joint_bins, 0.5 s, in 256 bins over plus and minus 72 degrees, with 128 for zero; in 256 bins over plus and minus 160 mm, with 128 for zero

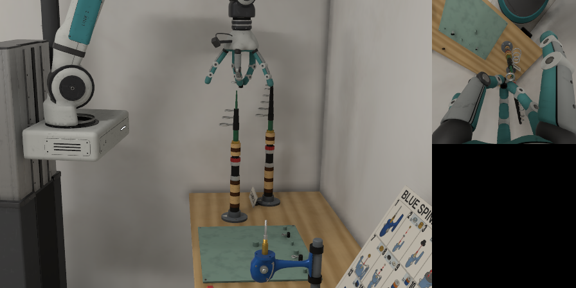R joints -25 10 99 0 71 -57, 510 211 438, 0 0 -100, 14 99 0, 9, tips 0 -12 146, 94 -30 143, 7 10 147, -8 11 147, -93 -31 143. Torso joints 744. Camera 629 -1504 681, -11 96 -25, 99 11 1

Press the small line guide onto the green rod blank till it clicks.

124 127 130 127 128 132 0 128 128 128 128 128 128 128 128 128 128 128 128 128 128 128 128
